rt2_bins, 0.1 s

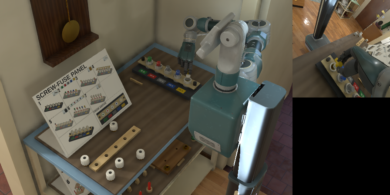R 413 -375 128, 0 0 -100, -40 91 0, 13, tips 15 31 124, 24 61 126, 5 59 125, -10 43 56, -22 42 51. Base. Camera -354 931 1309, 46 -58 -67, -79 -62 0

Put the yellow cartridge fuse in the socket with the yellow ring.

0 128 129 123 128 128 128 255 128 128 128 128 128 128 128 128 128 128 128 128 128 128 128 128 128 128
